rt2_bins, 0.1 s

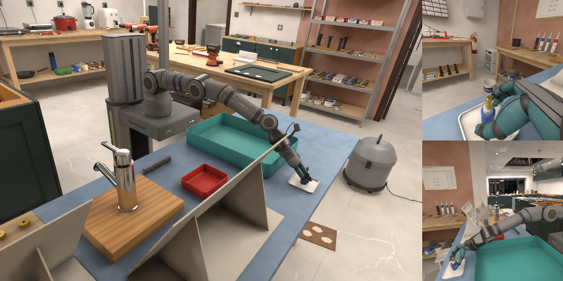R 794 12 40, 53 38 -76, 58 -81 0, 43, tips 13 12 105, 20 67 106, 5 67 105. Base. Camera 972 -808 560, -52 71 -47, 79 61 6

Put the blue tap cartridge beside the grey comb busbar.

0 128 128 128 128 128 128 183 128 131 128 128 124 128 128 124 128 128 128 128
